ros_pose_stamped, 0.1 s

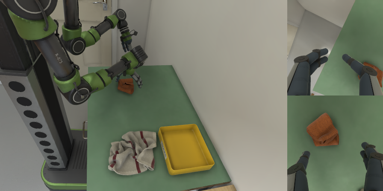R 356 114 950, 14 14 -98, 95 -30 10, 126, tips 0 -75 145, 12 74 146, -12 73 147. L 346 401 982, 17 12 -98, 50 -86 -2, 36, tips 0 27 145, 12 -26 147, -12 -26 146. Base. Camera 334 -711 1664, 11 71 -70, 99 -3 12
right_pose: {position: {x: 0.3564, y: 0.1143, z: 0.9496}, orientation: {x: -0.801, y: -0.590, z: -0.101, w: 0.015}}
right_gripper: {position: 0.1261}
right_thumb: {thumb_x: 0.0000, thumb_y: -0.0748, thumb_z: 0.1454}
right_index: {index_x: 0.0115, index_y: 0.0739, index_z: 0.1463}
right_middle: {middle_x: -0.0115, middle_y: 0.0730, middle_z: 0.1466}
left_pose: {position: {x: 0.3457, y: 0.4013, z: 0.9821}, orientation: {x: -0.960, y: -0.258, z: -0.099, w: 0.036}}
left_gripper: {position: 0.0356}
left_thumb: {thumb_x: 0.0000, thumb_y: 0.0269, thumb_z: 0.1452}
left_index: {index_x: 0.0115, index_y: -0.0258, index_z: 0.1466}
left_middle: {middle_x: -0.0115, middle_y: -0.0257, middle_z: 0.1463}
base: {forward: 0.0000, left: 0.0000, turn_left: 0.000}

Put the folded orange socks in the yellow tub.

right_pose: {position: {x: 0.3491, y: 0.1592, z: 0.9359}, orientation: {x: -0.758, y: -0.646, z: -0.085, w: 0.017}}
right_thumb: {thumb_x: 0.0000, thumb_y: -0.0749, thumb_z: 0.1454}
right_index: {index_x: 0.0115, index_y: 0.0740, index_z: 0.1463}
right_middle: {middle_x: -0.0115, middle_y: 0.0736, middle_z: 0.1464}
left_pose: {position: {x: 0.3460, y: 0.4021, z: 0.9820}, orientation: {x: -0.960, y: -0.258, z: -0.099, w: 0.036}}
left_gripper: {position: 0.0357}
left_thumb: {thumb_x: 0.0000, thumb_y: 0.0271, thumb_z: 0.1452}
left_index: {index_x: 0.0115, index_y: -0.0257, index_z: 0.1466}
left_middle: {middle_x: -0.0115, middle_y: -0.0262, middle_z: 0.1465}
base: {forward: 0.0000, left: 0.0001, turn_left: 0.000}
